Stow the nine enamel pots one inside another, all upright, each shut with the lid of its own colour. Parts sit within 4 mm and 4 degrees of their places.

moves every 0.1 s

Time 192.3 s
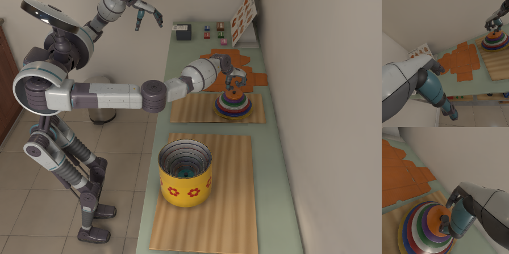C541 R558805684500600500590500543013t524535633i526582635m509554593e454747590 L434748766500600500406500467119t521514652i530370654m506370654e337773798

hold
hold
R499506498
R498512496499500501500
R497516496
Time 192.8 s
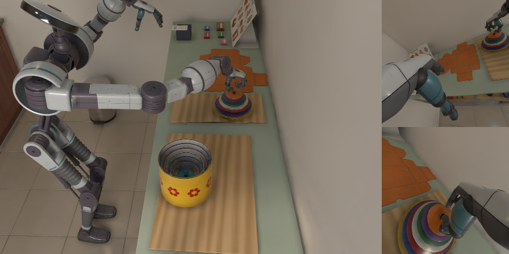C541 R557808683500600500590500543013t524535633i526582635m509554593e454748589 L434748766500600500406500467119t521514652i530370654m506370654e337773798

R498513497
R498512498
R499509499
R500505500
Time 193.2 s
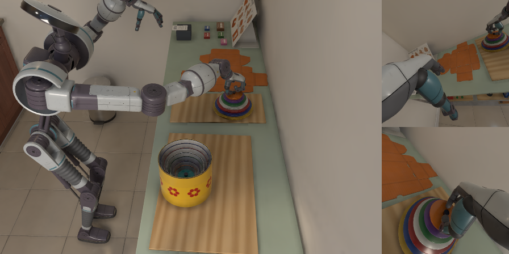C541 R556813683500600500590501543012t524535633i526582635m509554593e454751588 L434748766500600500406500467119t521514652i530370654m506370654e337773798

hold
hold
Rt500504500i500498501
Rt500505500i500496501
hold
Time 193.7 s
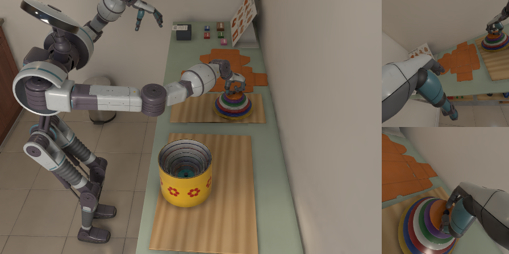C541 R557813683500600500590500543009t524537633i526580635m509554593e454751588 L434748766500600500406500467119t521514652i530370654m506370654e337773798

Rt500498500i501496501
Ri501496501
Ri500496500
Ri500495501
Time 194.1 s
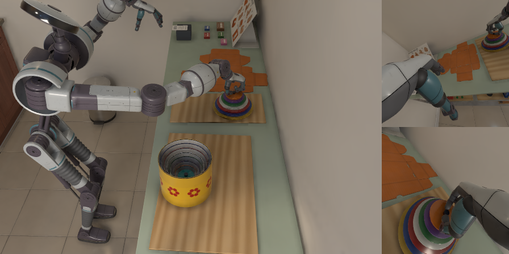C541 R557813683500600500590500543008t524535633i527574635m509554593e454751588 L434748766500600500406500467119t521514652i530370654m506370654e337773798

Ri500496501
Rt500501499i500501500
Rt500506498i500498498m500500498
Rt501511496i501494496m500499496
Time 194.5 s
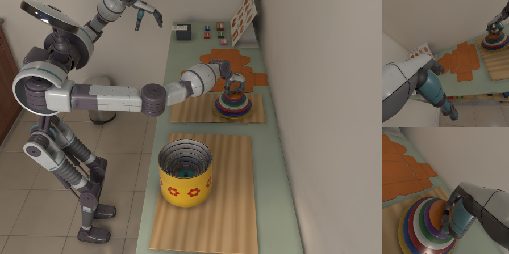C541 R556813683500600500590501543007t524536633i527572634m509554593e454751588 L434748766500600500406500467119t521514652i530370654m506370654e337773798

Rt501513495i502490495
R500499500m500500496
R500495500t501512496i502489496m500500496e501493499
R500488500m500500496
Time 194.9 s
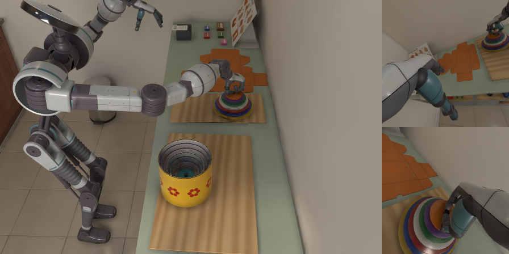C541 R556813683499600500590501543004t524538632i527572634m509554588e454750588 L434748766500600500406500467119t521514652i530370654m506370654e337773798

R501481499i502489495m500500496
R500481499m500500496
R500482500
R500488500t502512495m500500496
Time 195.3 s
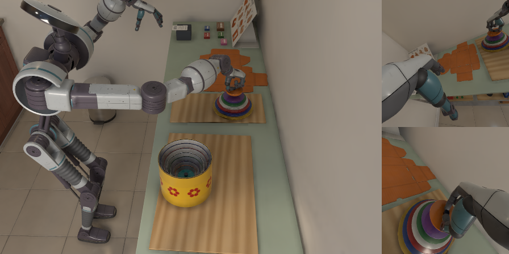C541 R557806682500600500590500543004t523539633i527571635m509554583e455746587 L434748766500600500406500467119t521514652i530370654m506370654e337773798

hold
R500499500
Rm500502498
hold
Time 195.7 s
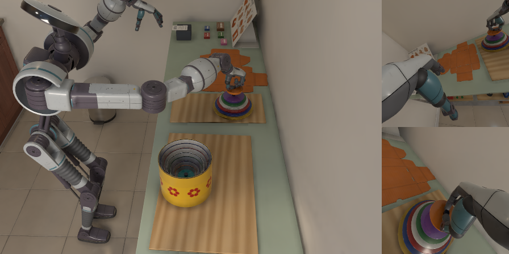C541 R557803682499600500590501543004t523539633i527571635m509554579e455746587 L434748766500600500406500467119t521514652i530370654m506370654e337773798

R499496499
R498490496
R495484488500501500500
R490483479
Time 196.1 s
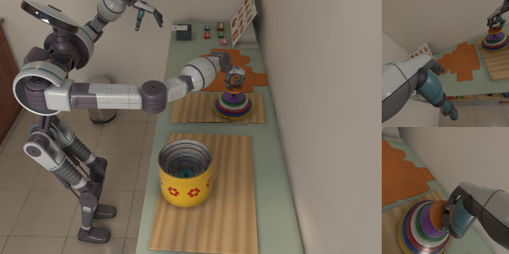C541 R556800681500600500591501542005t523539633i527571635m509556578e455744584 L434748766500600500406500467119t521514652i530370654m506370654e337773798

R485483468500502500500e500490456
R482484460501504500500e498489447
R480485453501504501500e494491442
R477489450500504501500e491495442
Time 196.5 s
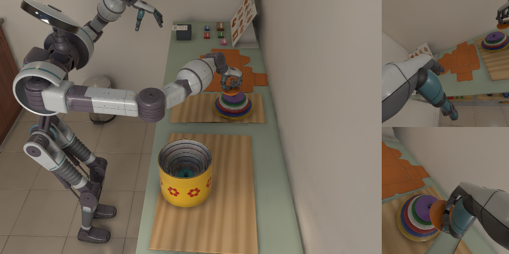C541 R550794668501600500592499539005t523539633i527571635m509556578e454740563 L434748766500600500406500467119t521514652i530370654m506370654e337774798

R477489450500504501500e488495444
R477491450500504501500e486495446
R477492450500504501500e484495448
R476493449500505501500e481496449
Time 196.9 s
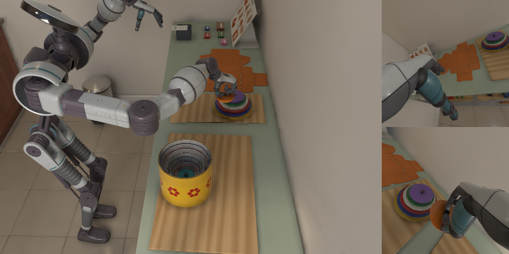C541 R539790645501600501594499533005t523539633i527571635m509556578e449739540 L434748766500600500406500467119t521514652i530370654m506370654e337774798

R476493449500505501500e479497451
R477493448500504501500e477497452
R477495449500504502500e476497454
R477493449500504501500e474496456
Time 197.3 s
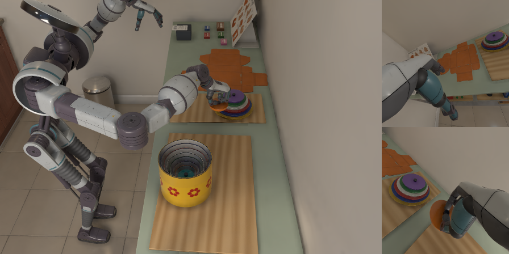C541 R530787624502600501596498527005t523539633i527571635m509556578e439737520 L434748766500600500406500467119t521514652i530370654m506370654e337774798

R477493450500505501500t503512495e472496458
R477493449500505501500e469496458
R476494449500504501500e468496460
R476494449500504501500e466497461
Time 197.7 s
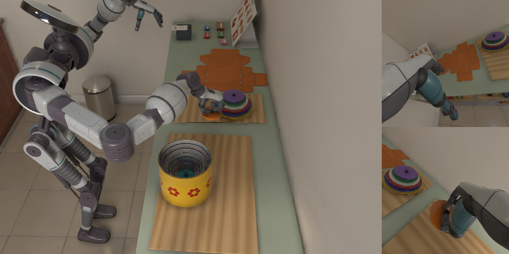C541 R520784603502600501598498520005t524539633i527571635m509556578e427736502 L434748766500600500406500467119t521514652i530370654m506370654e337773798

R477493449500504501500e465496463
R477494449500504501500e463496465
R477494449500505501500e461496466
R477492449500505500500e460496469
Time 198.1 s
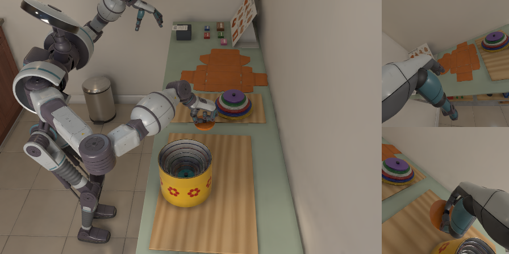C541 R511781582502600502599498514005t524538633i527571635m509556578e412735487 L434748766500600500406500467119t521514652i530370654m506370654e337773798

R477494449500504500500e458497470
R477494450500504500500e457497472
R477495451500504501500e458497475
R478496452500504501500e459498478
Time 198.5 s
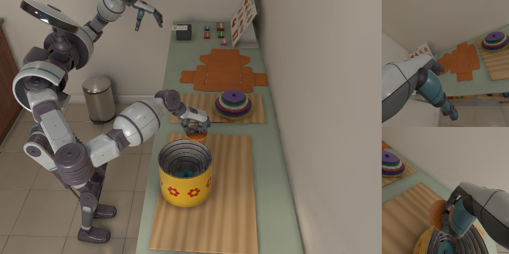C541 R503779564503600502600497509005t524538633i527571635m509556578e394734475 L434748766500600500406500467119t521514652i530370654m506370654e337773798

R480498455500504501500e461498481
R482500460500504500500e465498485
R484502466500503500500
R486504471500503500500
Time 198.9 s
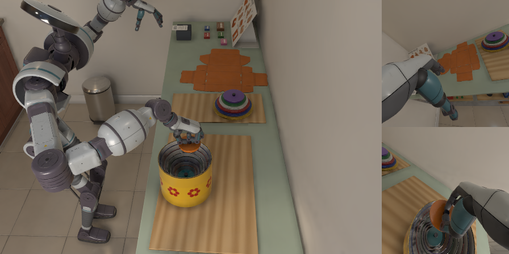C541 R494779545503600502600497503005t524538633i527571635m509556578e378733467 L434748766500600500406500467119t521514652i530370654m506370654e337773798

R489505477
R492508481499502501500
R494513487
R497519493
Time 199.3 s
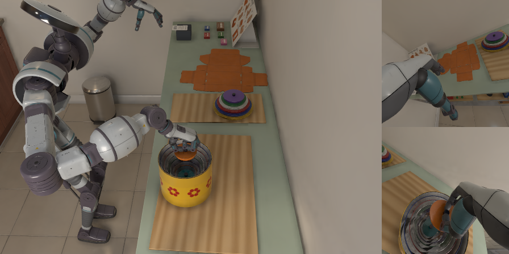C541 R490782536502600502600498500005t524538633i527571635m509556578e371734465 L434748766500600500406500467119t521514652i530370654m506370654e337773798

R499528497
R500538499
R500544499e499508500
R500544500
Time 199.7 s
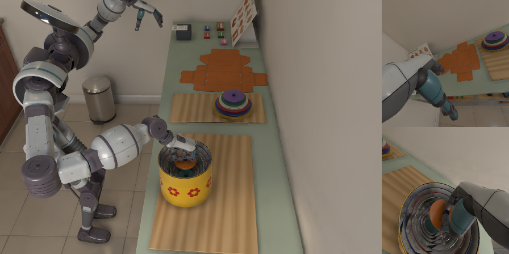C541 R490797536502600501600498500005t524538633i527571635m509556578e370738465 L434748766500600500406500467119t521514652i530370654m506370654e337773798

R500536500
R499528501
R499515500
hold
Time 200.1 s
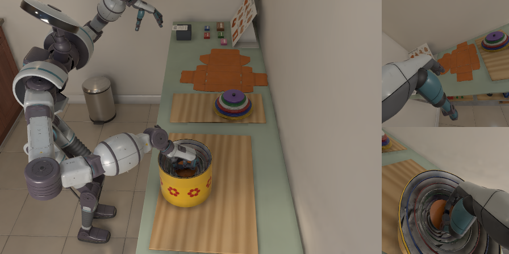C541 R490809536502600501600498500005t524538633i527571635m509556578e371740465 L434748766500600500406500467119t521514652i530370654m506370654e337773798

R500501500
hold
hold
hold
R499502500500500499500
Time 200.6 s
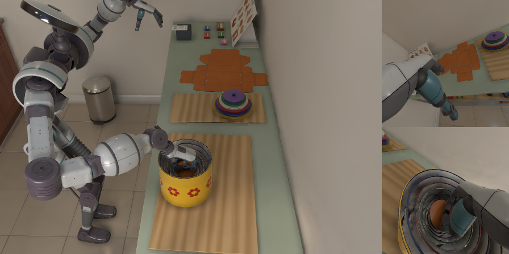C541 R490809536502600501600498500005t524538633i527571635m509556578e371741465 L434748766500600500406500467119t521514652i530370654m506370654e337773798

R499504500499500499500
R498506500
R500506500
R500507500
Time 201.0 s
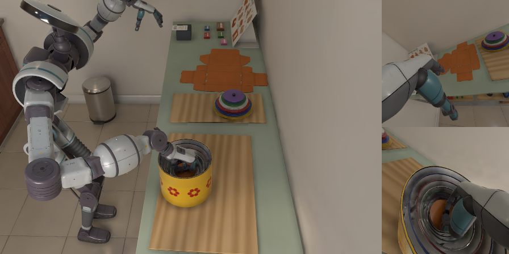C541 R490811535503600500600497500005t524538633i527571635m509556578e370741465 L434748766500600500406500467119t521514652i530370654m506370654e337773798

R500508500t503511496i502489494
R500508500
R500507500
hold
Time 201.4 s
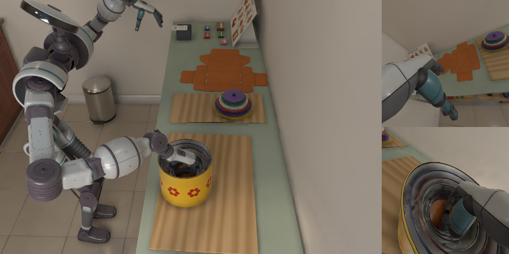C541 R490815535503600501600497500005t525538633i527571635m509556578e371742465 L434748766500600500406500467119t521514652i530370654m506370654e337773798

hold
hold
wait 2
Rt501506498i501494497
R500497500t499500500i500499500
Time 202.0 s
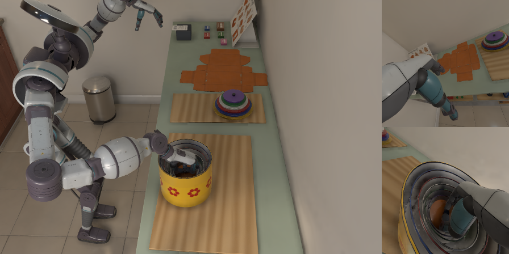C541 R490815535503600500600497500005t525538633i527571635m509556578e371742465 L434748766500600500406500467119t521514652i530370654m506370654e337773798

R500487500t500499500i500501500
R500474500
R500459500t501499499i500501499e499486499
R499449501i500501499
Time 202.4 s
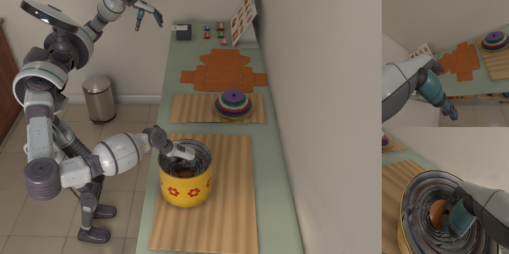C541 R490805535503600500600497500007t525537633i527573635m509556578e370740465 L434748766500600500406500467119t521514652i530370654m506370654e337773798

R500443501t500499500i500502500m500500502
R501447501t499501500i499504500m500499507
R503458505t499502501i499503501m500498509
R506471512499499501500t499503500m500498509
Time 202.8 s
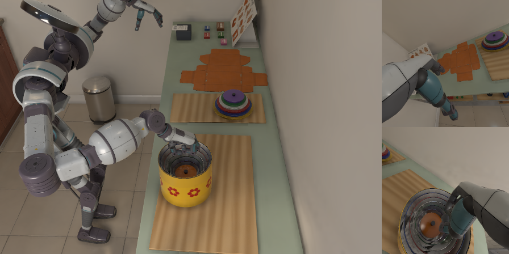C541 R490784536504600501600496500008t525537633i527576635m509555585e370735465 L434748766500600500406500467119t521514652i530370654m506370654e337773798

R511482522499498501500m500500507e523494507
R516488532500497500500m500500505e531495511
R520493541500497500500t500501500e539497515
R522499548500496500500m500500502e546500520
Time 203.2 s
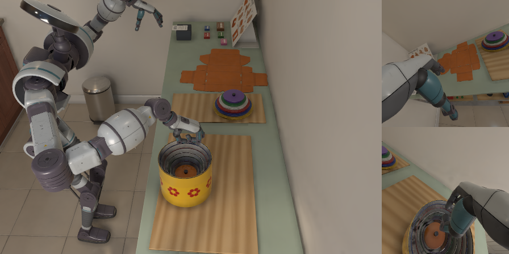C541 R494778546503600500600497503006t524539633i526577636m509554592e382733469 L434748766500600500406500467119t521514652i530370654m506370654e337773798

R524502553500495500500e548502523
R525504553500495500500e548503526
R525507553500496500500e547503528
R524509553500496500500e545504530
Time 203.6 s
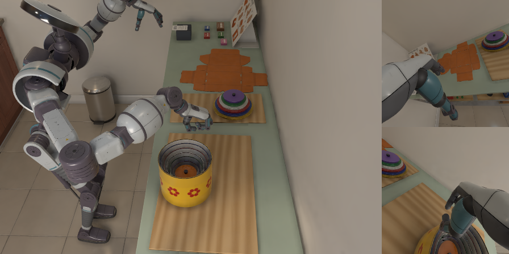C541 R505780570502600500599498510006t524539633i526577636m509554593e402734480 L434748766500600500406500467119t521514652i530370654m506370654e337773798

R524508553500495500500e543504532
R524508553500495500500e541504533
R524511552500495500500e540506535
R524510552500496499500e538506537
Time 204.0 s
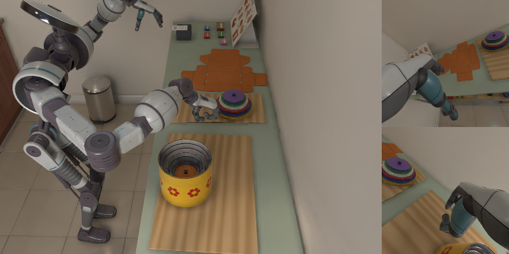C541 R515784592501600500599499517006t524539633i526577636m509554593e420736494 L434748766500600500406500467119t521514652i530370654m506370654e337773798

R525508552500496499500e535505538
R524509553501496499500e534505541
R524510553501495500500e532505542
R524510552500495500500e530506544
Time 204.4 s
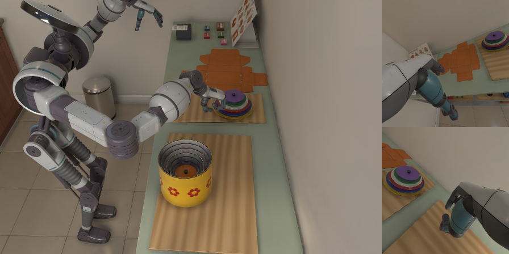C541 R525787614501600500597499523006t524539633i526577636m509554593e434737511 L434748766500600500406500467119t521514652i530370654m506370654e337773798

R525509552500495499500e528506545
R524510552500496499500e526506547
R524510552500496499500e524505548
R524509552500496499500e521505550
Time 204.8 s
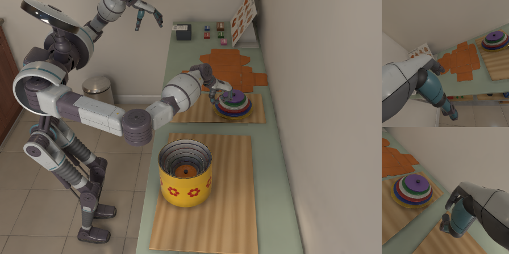C541 R535791635500600500596500529006t524539633i526577636m509554593e445739531 L434748766500600500406500467119t521514652i530370654m506370654e337773798

R525509552501496499500e519506551
R525510552501495499500e517506553
R524512551500495499500e515506554
R523512550500496499500e512506555
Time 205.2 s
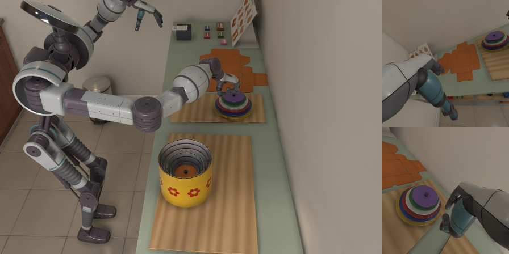C541 R545795657499600500593501536006t524539633i526577636m509554593e453741554 L434748766500600500406500467119t521514652i530370654m506370654e337773798

R522512546500497498500e508507553
R520513541500497498500e505507549
R517513535500497499500e502507544
R514515529500497499500e501508539
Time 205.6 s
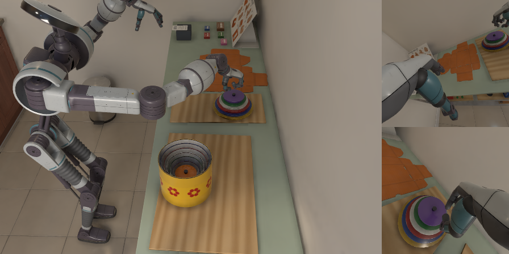C541 R553800675499600500592501540006t524539633i526577636m509554593e455744576 L434748766500600500406500467119t521514652i530370654m506370654e337773798

R512514523
R510515518500499499500
R507516513501499499500
R505515508
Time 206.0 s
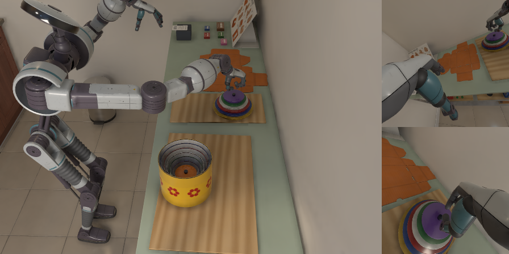C541 R557806683499600500591501542006t524539633i526577636m509554593e454747588 L434748766500600500406500467119t521514652i530370654m506370654e337773798

R502511502500500499500
hold
hold
hold
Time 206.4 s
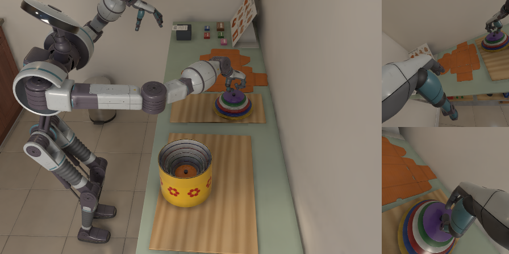C541 R557809684500600500590500543006t524539633i526577636m509554593e454749590 L434748766500600500406500467119t521514652i530370654m506370654e337773798

hold
hold
R499506498t500497500i500504500
R498512496t500496500i500505500
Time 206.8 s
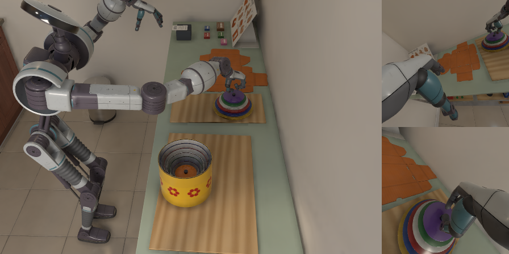C541 R557810684501600500590500543008t524538633i526579636m509554593e454749589 L434748766500600500406500467119t521514652i530370654m506370654e337773798

R497516495
R498514496
R499512498
R500509499
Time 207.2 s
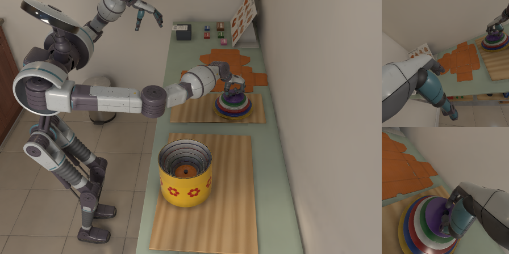C541 R556815682500600500590500543012t524535633i526582636m509554593e454752588 L434748766500600500406500467119t521514652i530370654m506370654e337773798

R500505500
Ri499500500
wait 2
Rt500504500i500497500
Rt500505500i500496501
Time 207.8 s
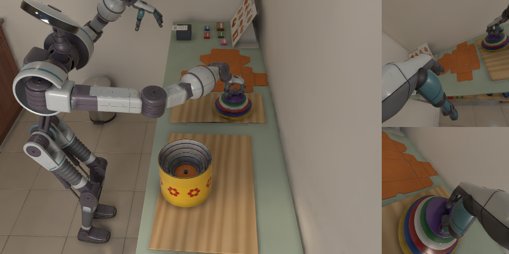C541 R556816683501600500590499543011t524536633i526581635m509554593e454753588 L434748766500600500406500467119t521514652i530370654m506370654e337773798

hold
Rt500498500i500496501
Ri501495500
Ri501495500
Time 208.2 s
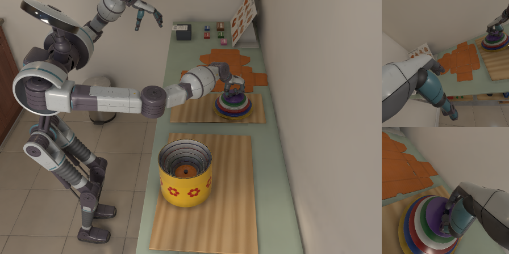C541 R556816682501600500590499543008t524536633i527575635m509554593e454753588 L434748766500600500406500467119t521514652i530370654m506370654e337773798

Ri501495500
Rt500501500i499500500
Rt500506498i500497498m500500498
Rt501510496i501493496m500499496
